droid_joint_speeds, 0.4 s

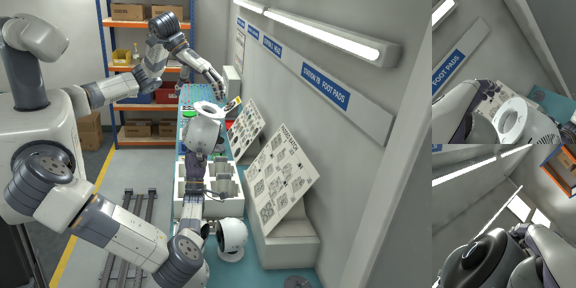R joints 50 21 -86 87 -126 -70 -2, 499 26 476, -4 -8 100, 40 91 9, 96, tips 15 -22 118, 21 115 119, 3 114 121, -13 106 122, -28 107 101. L joints 95 24 -48 103 81 -98 32, 485 18 627, 5 -6 -100, -72 69 -8, 96, tips 15 23 117, 21 -116 117, 4 -117 119, -13 -118 115, -28 -111 97. Torso joints 856. Base. Camera 203 -818 929, 34 82 -47, 93 -36 4

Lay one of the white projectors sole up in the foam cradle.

[-0.01, 0.04, 0.00, 0.04, 0.00, -0.01, 0.00, 0.00, 0.000, 0.000, 0.000, 0.000, 0.000, 0.000, 0.000, 0.000, 0.000, 0.002, -0.003, 0.002, 0.000, 0.000, 0.000, 0.02, -0.05, -0.02, -0.01, -0.02, -0.01, 0.03, 0.00, 0.000, 0.000, 0.000, 0.000, 0.000, 0.000, 0.000, 0.000, 0.000, 0.000, 0.000, 0.000, 0.000, 0.000, 0.000, 0.000, -0.001, -0.003, -0.001]
